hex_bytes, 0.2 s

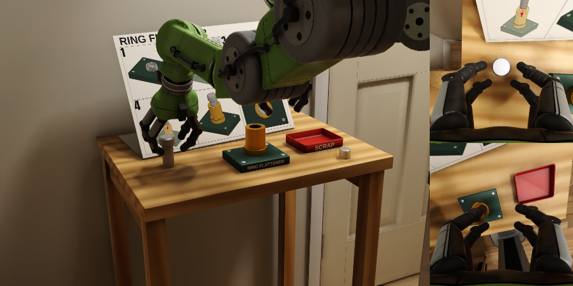R 135 324 1125, 1 99 11, 98 -3 19, 49, tips 18 -33 147, 18 32 147, -18 32 147, -18 -32 147. L -109 386 1070, -17 91 39, 91 0 41, 50, tips 18 34 147, 18 -33 147, -18 -25 145, -18 25 145. Base. Camera 448, -1 34 94, 100 3 0

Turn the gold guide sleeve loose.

7946078A983C72F75D9CC8008008008008008008008008008008008008298037AC8008008009A28007EF8018008008008007F37FE80080D7FE800800800
